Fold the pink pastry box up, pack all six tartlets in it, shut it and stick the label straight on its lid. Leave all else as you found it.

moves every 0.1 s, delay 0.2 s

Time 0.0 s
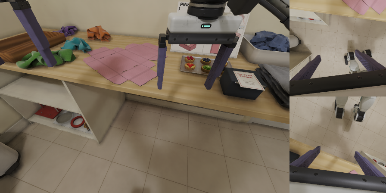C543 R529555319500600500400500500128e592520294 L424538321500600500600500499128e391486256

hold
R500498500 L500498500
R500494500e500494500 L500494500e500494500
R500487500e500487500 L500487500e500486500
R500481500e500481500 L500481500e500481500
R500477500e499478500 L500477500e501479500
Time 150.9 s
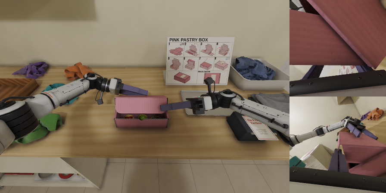C543 R517591330401508490500580560014e616564273 L501604364595531499475577558087e417563295

R518489498472500500500
R533494502488500500500
R530495502500500499500
R516493499508500498486
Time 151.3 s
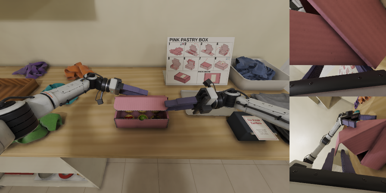C543 R522586329401503488500598522024e618561273 L501604364595531499475577558087e417563295

R504488496522500495500
R498483493534500493476e515482487
R494482493538500493500
R491485494536500493500
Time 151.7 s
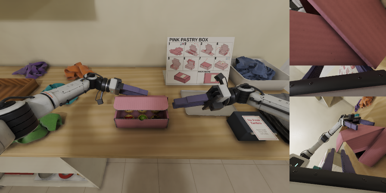C543 R528581328401513490507586550004e624555267 L501604364595531499475577558087e417563295

R484492497535500493500
R477499499535500493500
R471503500538500492500
R467504501542500492500
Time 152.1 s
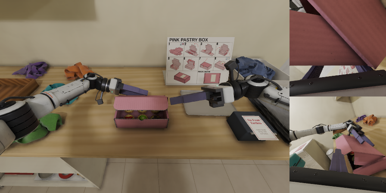C543 R521578326404527502515546587000e627552263 L501604364595531499475577558087e417563295

R465505501544500491500e497500505
R467505501541500492500e496497508
R480501501525500496500e498498505
R494500500508501499500e499501501
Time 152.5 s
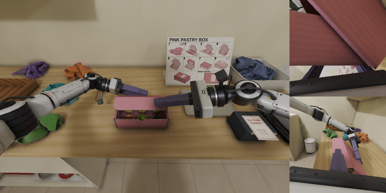C543 R506579327408531521516482597000e626552265 L501604364595531499475577558087e417563295

hold
R500501500499500500500
R500502500
R498506501500499500500 L497500500500499500500
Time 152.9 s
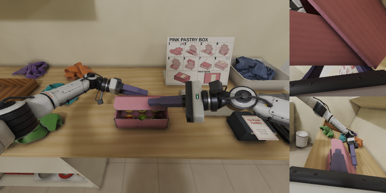C543 R504579327408531524517475595000e626552265 L501604364595531499475577558087e417563295

R497511502500498500500 L495500501
R497515504 L496500501499499500500
R499516506
R500517507
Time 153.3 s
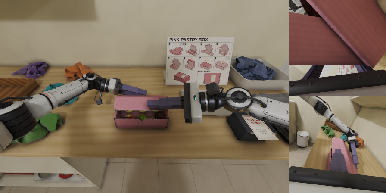C543 R503583328407531522515475596000e625556266 L500604364595531500475578558087e416563295

R500516509 L499501500501500500500
R501513512 Le498497500
R501512514 L500502499502501500500
R501515510 L501503496505502500500
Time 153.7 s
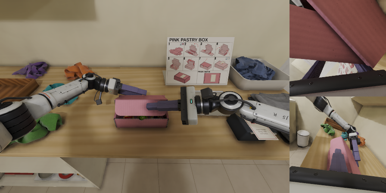C543 R503589331407530522514475596000e622560267 L500604365595531501474577558087e415562295

R501518506 L502506495508503500500
R501520502 L502508494509504500500
R501520500 L502509494509504500500
R500520499 L502509494508504500500
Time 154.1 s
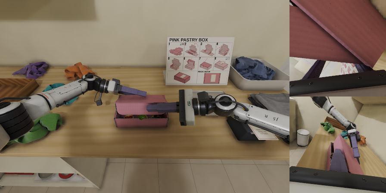C543 R503596332407530521514475596000e621564267 L500605364595531501476569568087e414563294

R500519498 L503509494507503500500
R501511497 L503508494506503500500
R501502498 L502508495506504500500
R504496498 L503509495505503500500
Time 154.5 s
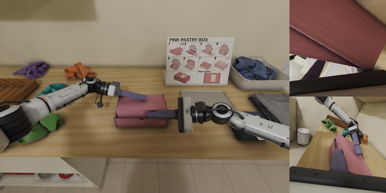C543 R503602329407530522514476596000e621568265 L500607362595531502479560577087e413565293

R508493497 L502510495505503501497
R509492496 L502510495506503502500
R509493495 L502509496507503501500
R508494494 L502508497507503500500
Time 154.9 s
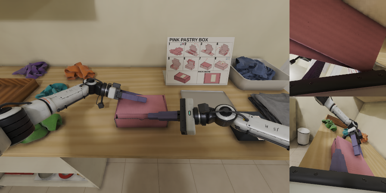C543 R506601328408531522515475596000e622566264 L501609362595531501482555582087e414566293

R509495494 L502508497506503500493
R509494494 L502509497506503500500
R508495495 L502509497506503500500
R504497497 L502508497
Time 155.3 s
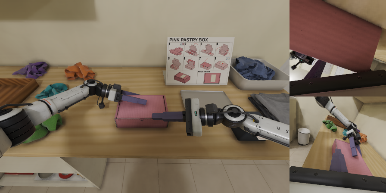C543 R510598325408531523515475596000e626563259 L501610361595531501484545588080e414567293

hold
L502509498501501501500
hold
hold
hold
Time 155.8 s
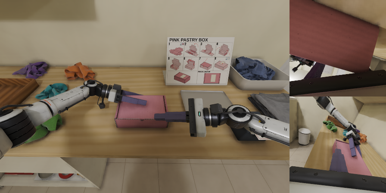C543 R511597324408531523515475596000e627563258 L501610361595530501485543589080e414568293

hold
R501501501
R501501502
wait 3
R517499498490508508500 L493491501502502504496
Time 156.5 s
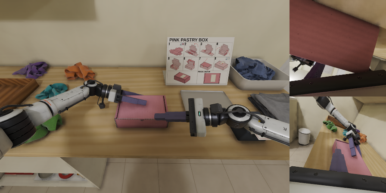C543 R511597324408531523515475596000e627563258 L501610361595530501485543589080e414568293

R533498495481516517500 L484475503503504509482
R540497493478519520500 L481469500505506517500
R538497493478519520500 L483480493506509525467
R538498494478518519500 L485489490507510529500
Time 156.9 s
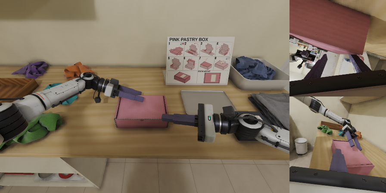C543 R522596322408519535536502593000e632563244 L496602361590543498484538591080e409558294

R538499495479518519500e509485466 L486494489507510530468e503452508
R538499493480517519500 L487495488506510529500
R539500492481516518500 L488496489506509527500
R540501489482515517510 L489497490506509526485
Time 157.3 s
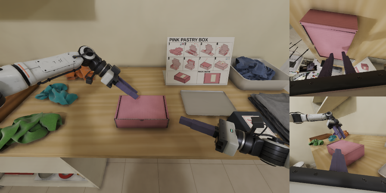C543 R539596319416508554552543574000e636557229 L489599356562578492486521597031e410538297

R543502487482515517509 L489496490506509526500
R548504486481516517514 L489495489506509527484
R558506485480518518500e496442525 L488496488506509528500
R565507482479519519510e492454520 L488496489506509527500
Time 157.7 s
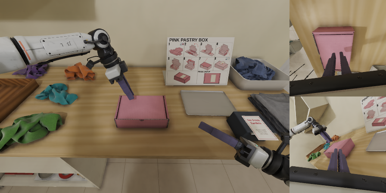C543 R558597314429507570551573545010e638534231 L484597352526597495493507600000e418524299

R568506479479519520500 L493497493504506517500
R568507478479519520513
R567507479479519519500 L499501500
R567507478479519519507e491479511
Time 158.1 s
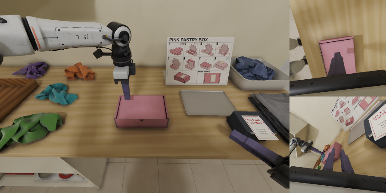C543 R587600305448515584534594504027e634516239 L481596349500600500501500600000e426517299

R567507478479519520500e491482511
R560507480481517519500e493487508
R536504488489510511500
R512500496496504504500
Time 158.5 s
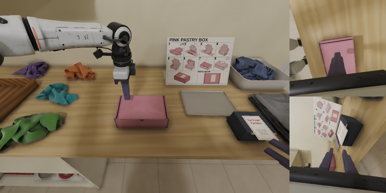C543 R615603296465530589504595469034e631508244 L481596349500600500501500600000e426517299

R502500499
hold
hold
hold
